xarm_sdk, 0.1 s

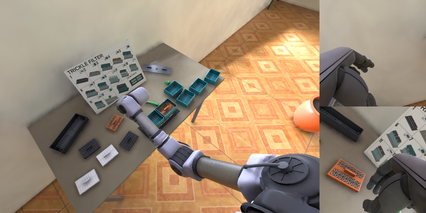R 629 -210 876, 0 1 -100, 96 29 0, 19, tips 15 30 124, 22 64 125, 5 63 125, -11 40 66, -27 37 59. L 502 409 1070, 29 21 -93, -91 -25 -34, 96, tips 15 12 123, 26 -105 124, 5 -106 125, -16 -106 122, -40 -102 103. Base. Head -46 57. Camera 208 -50 1577, 38 -39 -84, -72 -70 0
right.set_servo_cartesian([628.7, -210.1, 875.5, 179.9, -0.3, 106.6])
right.set_gripper_position(164)
right.move_thumb(15.0, 30.1, 124.1)
right.move_index(22.0, 63.9, 125.5)
right.move_middle(5.0, 63.4, 125.3)
right.move_ring(-11.3, 40.0, 65.6)
right.move_little(-27.0, 37.5, 59.3)
left.set_servo_cartesian([501.6, 408.6, 1070.2, -160.0, 7.0, -71.9])
left.set_gripper_position(850)
left.move_thumb(15.0, 12.0, 123.1)
left.move_index(25.9, -105.4, 124.4)
left.move_middle(5.0, -106.2, 125.3)
left.move_ring(-16.1, -106.3, 121.7)
left.move_little(-39.7, -102.0, 103.2)
base.move(0.0, 0.0, 0.0)
head.move(-45.9, 57.3)

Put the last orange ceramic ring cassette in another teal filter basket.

right.set_servo_cartesian([655.3, -169.6, 865.5, 179.9, -0.4, 109.3])
right.set_gripper_position(170)
right.move_thumb(15.1, 29.4, 124.1)
right.move_index(22.3, 64.1, 124.9)
right.move_ring(-11.4, 40.3, 65.3)
right.move_little(-27.3, 37.6, 59.1)
left.set_servo_cartesian([501.8, 408.7, 1070.1, -160.1, 6.8, -72.0])
